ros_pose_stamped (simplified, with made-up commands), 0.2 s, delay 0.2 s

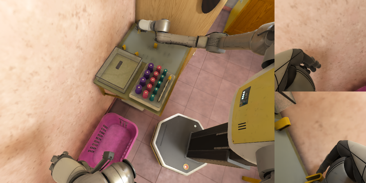R 683 -564 82, 37 -41 -83, 93 21 31, 4, tips 16 35 134, 17 64 135, 7 47 72, -11 44 64. L 579 344 380, 0 0 -100, -100 0 0, 104, tips 9 10 133, 25 -112 135, 6 -113 135, -11 -113 131. Base. Camera 426 245 950, 10 -36 -93, -93 -35 3
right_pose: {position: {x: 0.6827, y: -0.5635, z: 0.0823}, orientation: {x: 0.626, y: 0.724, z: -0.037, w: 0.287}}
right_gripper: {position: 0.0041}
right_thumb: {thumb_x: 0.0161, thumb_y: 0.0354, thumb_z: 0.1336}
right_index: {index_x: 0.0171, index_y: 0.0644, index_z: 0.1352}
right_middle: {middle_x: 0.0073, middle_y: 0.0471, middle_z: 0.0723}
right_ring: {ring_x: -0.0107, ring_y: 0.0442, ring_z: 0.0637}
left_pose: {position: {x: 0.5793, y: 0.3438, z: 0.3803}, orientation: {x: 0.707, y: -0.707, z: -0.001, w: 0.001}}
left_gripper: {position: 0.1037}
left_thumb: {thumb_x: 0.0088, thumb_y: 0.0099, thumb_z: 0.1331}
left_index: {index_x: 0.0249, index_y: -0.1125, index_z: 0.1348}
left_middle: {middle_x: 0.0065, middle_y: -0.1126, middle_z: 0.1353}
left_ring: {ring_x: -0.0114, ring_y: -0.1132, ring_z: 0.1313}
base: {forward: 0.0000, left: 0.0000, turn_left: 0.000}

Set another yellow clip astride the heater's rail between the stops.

right_pose: {position: {x: 0.6243, y: -0.4911, z: 0.1125}, orientation: {x: 0.648, y: 0.705, z: -0.046, w: 0.284}}
right_gripper: {position: 0.0000}
right_thumb: {thumb_x: 0.0169, thumb_y: 0.0476, thumb_z: 0.1300}
right_index: {index_x: 0.0188, index_y: 0.0543, index_z: 0.1318}
right_middle: {middle_x: 0.0073, middle_y: 0.0481, middle_z: 0.0678}
right_ring: {ring_x: -0.0107, ring_y: 0.0452, ring_z: 0.0607}
left_pose: {position: {x: 0.5793, y: 0.3445, z: 0.3802}, orientation: {x: 0.707, y: -0.707, z: 0.000, w: 0.001}}
